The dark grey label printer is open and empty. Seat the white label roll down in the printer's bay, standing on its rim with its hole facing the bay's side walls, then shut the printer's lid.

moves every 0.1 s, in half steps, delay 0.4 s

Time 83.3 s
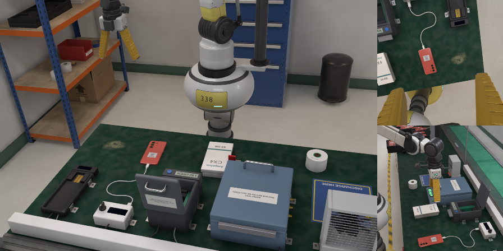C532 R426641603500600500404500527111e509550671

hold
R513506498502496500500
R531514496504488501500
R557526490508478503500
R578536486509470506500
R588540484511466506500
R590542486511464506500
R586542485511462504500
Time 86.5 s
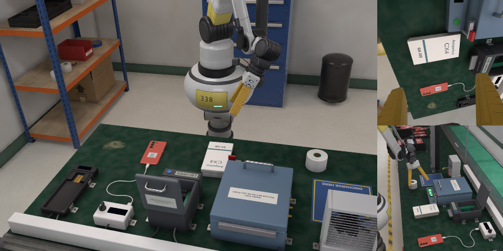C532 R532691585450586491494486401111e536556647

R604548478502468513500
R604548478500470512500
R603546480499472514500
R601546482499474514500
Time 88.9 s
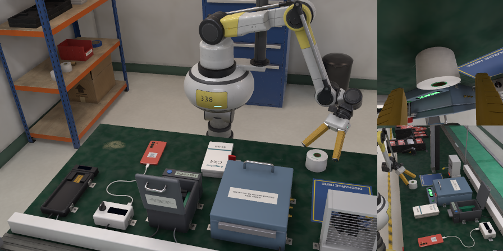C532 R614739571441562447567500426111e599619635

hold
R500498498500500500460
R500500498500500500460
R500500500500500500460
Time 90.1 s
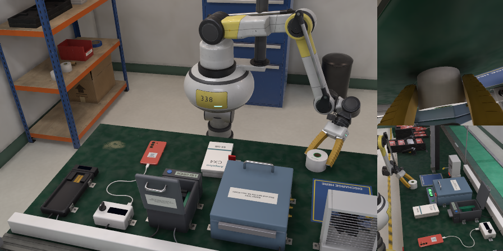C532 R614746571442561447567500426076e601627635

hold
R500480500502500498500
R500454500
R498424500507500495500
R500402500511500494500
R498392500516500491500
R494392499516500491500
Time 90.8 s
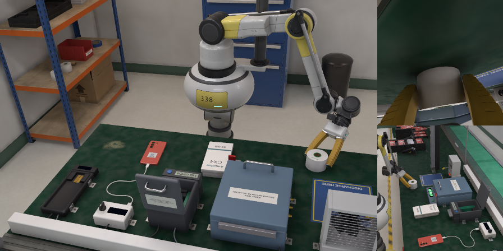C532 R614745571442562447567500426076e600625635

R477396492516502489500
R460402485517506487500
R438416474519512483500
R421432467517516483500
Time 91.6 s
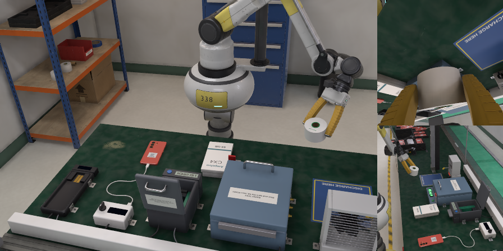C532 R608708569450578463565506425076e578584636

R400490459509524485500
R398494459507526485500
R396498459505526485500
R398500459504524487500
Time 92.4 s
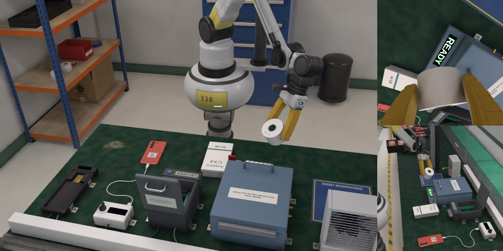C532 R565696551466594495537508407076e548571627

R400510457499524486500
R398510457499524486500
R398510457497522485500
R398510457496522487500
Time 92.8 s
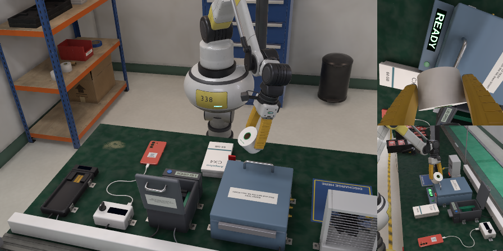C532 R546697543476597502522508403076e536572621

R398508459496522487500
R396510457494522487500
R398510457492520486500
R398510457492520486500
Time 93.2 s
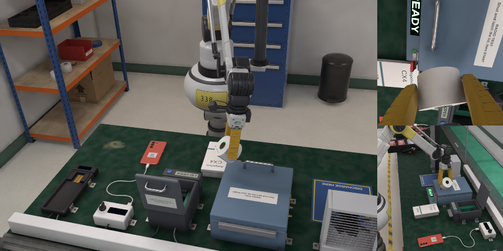C532 R522700532489599505503506400076e524575615

R402510458492518486500
R406508460492516488500
R423506468494514491500
R442506475495510495500
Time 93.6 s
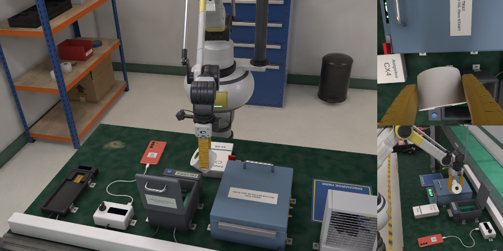C532 R500702523501600503488503401076e511581610

R470502486496506497500
R489500496
R500498500
hold
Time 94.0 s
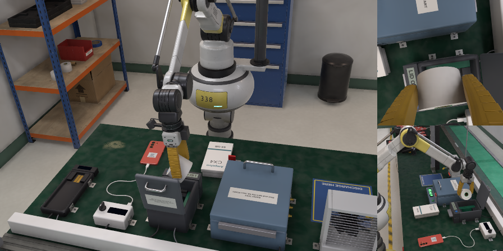C532 R481704514510599498476501403076e500589606

hold
hold
hold
R502498500
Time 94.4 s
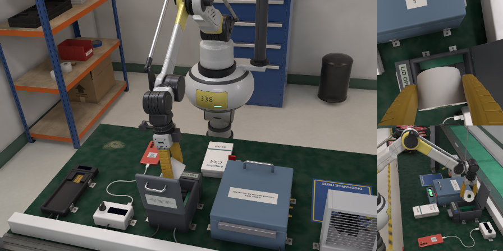C532 R477705512512599496473500404076e497590606

hold
hold
hold
R498506500499500492500
R498514500499500484500
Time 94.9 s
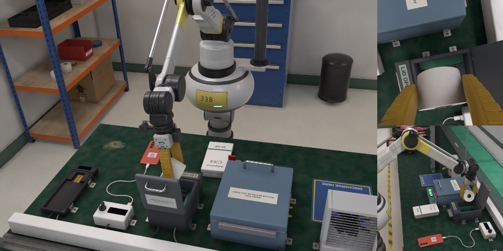C532 R477705512512599496473500404076e497590606

R494524497496502475500
R495530495494502468500
R492534497490502464500
R492534497490500464500
R492538497488500463500
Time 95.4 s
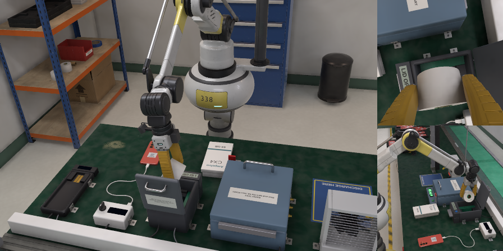C532 R477706512517598496473501404076e496592605

R493542495486500465500
R492548497487500471500
R494554497491498480500
R498554500496498489500
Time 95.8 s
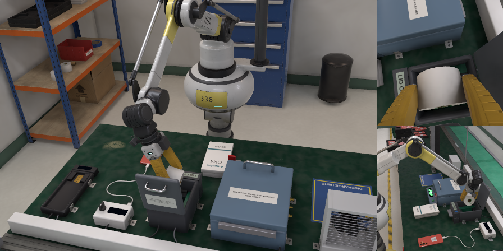C532 R476713511540591491473502404076e487601603

R500550500
R500544500
R500540500
R498536500
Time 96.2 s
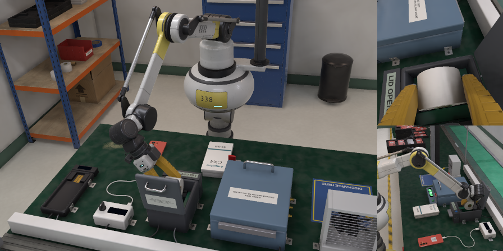C532 R475724510558580484474500404076e479615601

R500532500500500500510
R500518500
hold
hold
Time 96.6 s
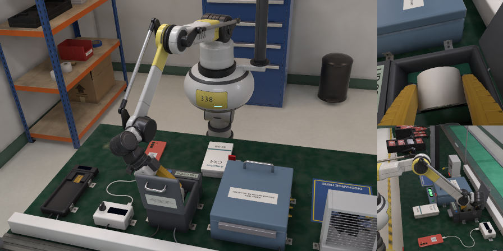C532 R475734510559579484474500403076e477624599

hold
hold
hold
hold
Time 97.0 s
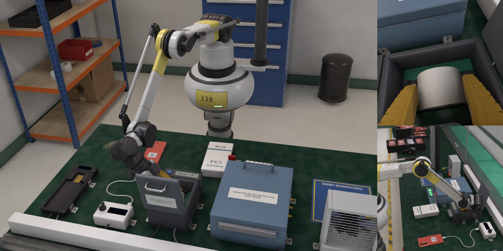C532 R475738510560579484474500403076e477627598

R499478504502500509500
R500452502505502515500
R500426502510508522500
R498416498514514525500
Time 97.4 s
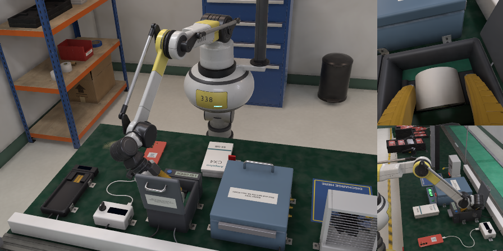C532 R474738510560579484474500403084e477627598

R499420496514524521500
R500432498516532513500
R500444498515534509500
R499450496513536508500
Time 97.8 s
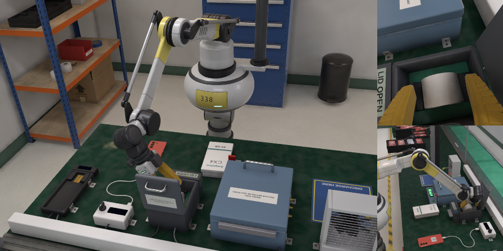C532 R474729510551584486471501404085e480616599

R498450498511538508500
R500450498511538506500
R500450498509538506500
R501450496509538506500
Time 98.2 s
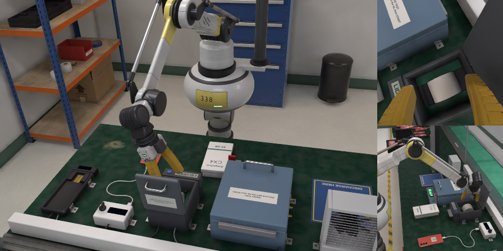C532 R474713509537592486449508414085e486601603

R499450496507538505500
R497450495507538505500
R497452493505538507500
R498454487503538507500
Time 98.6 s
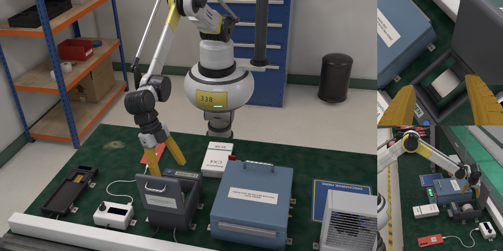C532 R474702509528595484427510433085e491591607

R497454483503538507500
R494456479503540505500
R493460472501540504500
R490462466499540506500
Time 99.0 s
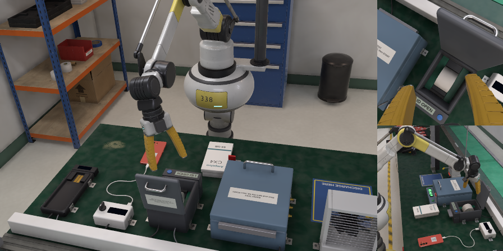C532 R473691508519596482410510457085e495584611

R488468455497538508500
R484472444497538508500
R477482425495538507500
R472496407495536507500
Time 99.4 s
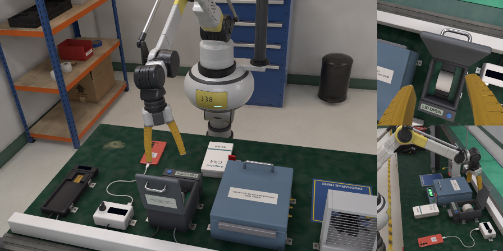C532 R472683503511597480402507481085e498581613

R472520407493530507500
R476540418493524505500
R487558451
R497566485
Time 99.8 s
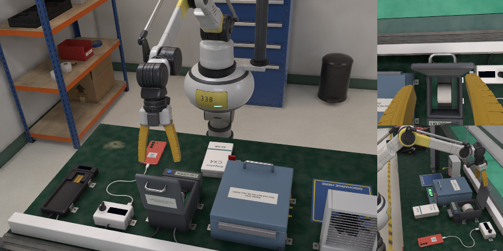C532 R468677489499597476401502512085e499585609

R505548519498500502500
R511524541
R514510547
R513508539
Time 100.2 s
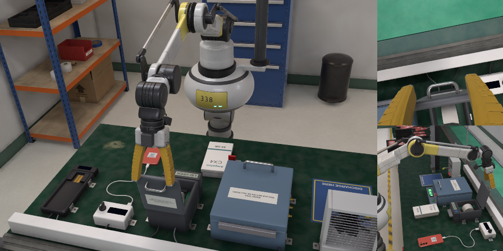C532 R464686475493596475403500526085e498604598

R506504521
hold
hold
R500500500500500500465
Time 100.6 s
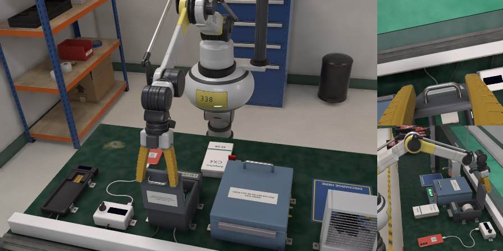C532 R466691483493596473404500526085e499597601

hold
hold
hold
hold
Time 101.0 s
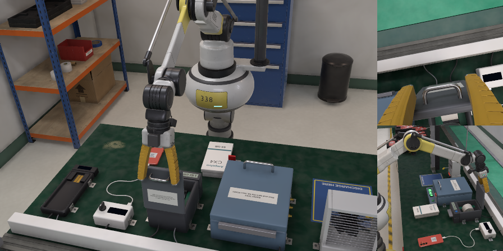C532 R467691485493596474404500526085e499594603

hold
hold
hold
R509500520496500501500
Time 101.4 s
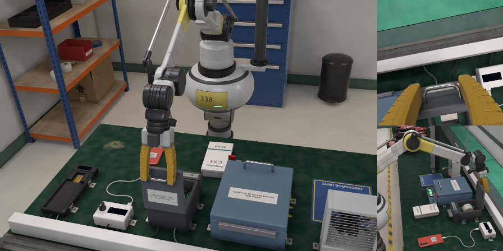C532 R467691485493596473404500526064e499594603

R514500543491500502500
R523504565487500502500
R525512574485500503500
R524522578485500503500
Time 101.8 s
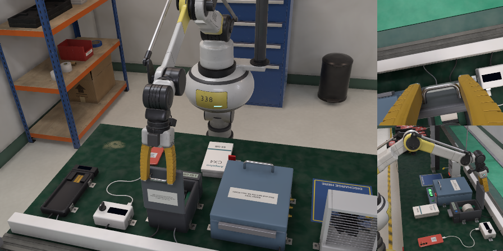C532 R467691485492596473404500526064e499594603

R526532578485500503500
R524542571487500504500
R522550567487500504500
R521558561485498503500
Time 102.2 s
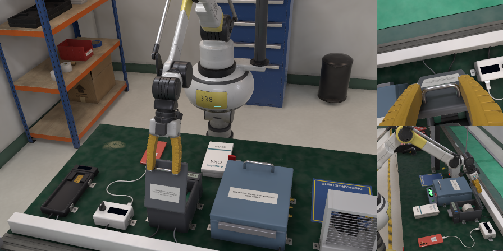C532 R470692499489592463404500527064e502581612

R519562552487498504500
R515560541489498504500
R513552531491498502500
R510548524493498503500
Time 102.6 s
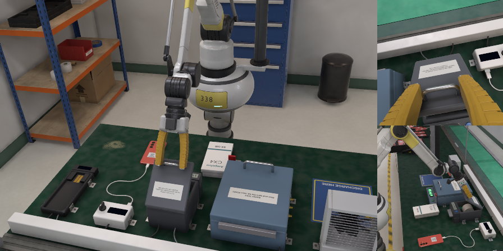C532 R475702514486587452404500527064e503575618

R509544520494498501500
R508534514496498501500
R506524509498498502525
R505512507
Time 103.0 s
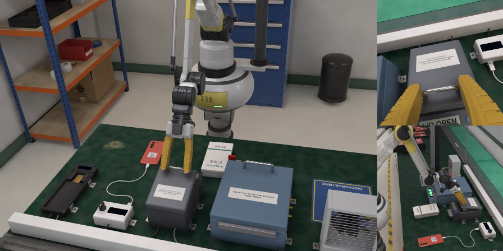C532 R477714522484581443404500527064e502579613

R505504505
hold
hold
hold
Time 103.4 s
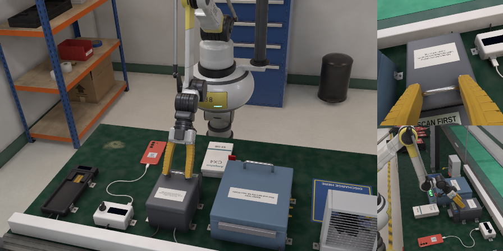C532 R477720524483578440404500527064e501586608

hold
hold
hold
hold
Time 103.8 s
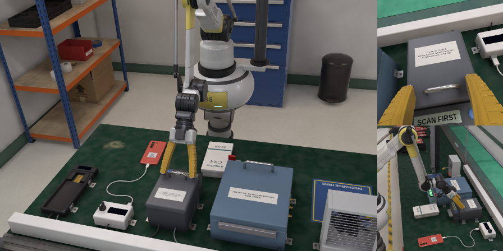C532 R478721525484579441403500526086e501586608

R498500500
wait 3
R504482511
R507460526
R511434543
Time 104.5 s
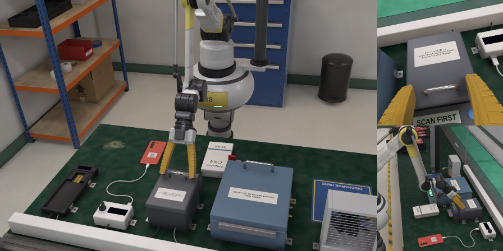C532 R478721525484579441403500526086e501586608

R513418549
R515412553
R515418550
R511436541
R507458526
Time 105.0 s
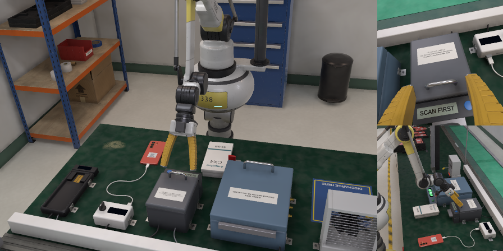C532 R479713529484579441403500526086e502578614

R504478511
hold
hold
hold
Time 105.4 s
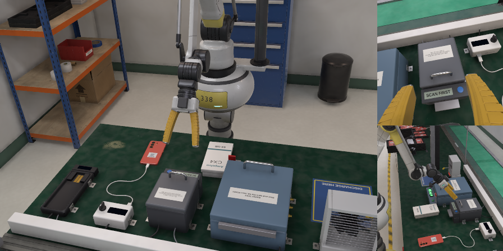C532 R482696540484579441403500526086e507564631

hold
hold
hold
hold
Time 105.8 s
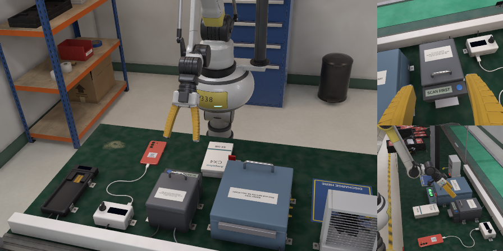C532 R482693541484579441403500526086e508562635

hold
hold
hold
hold
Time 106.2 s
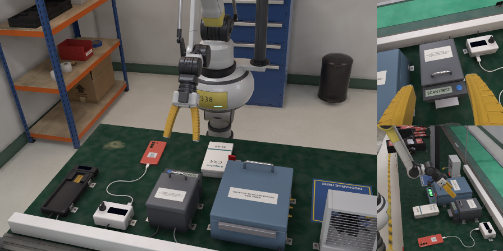C532 R482693541484579441403500526086e508562635

hold
hold
hold
hold
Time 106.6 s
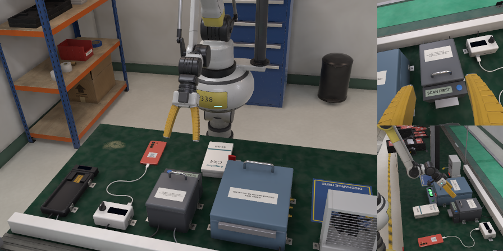C532 R482693541484579441403500526086e508562635

done
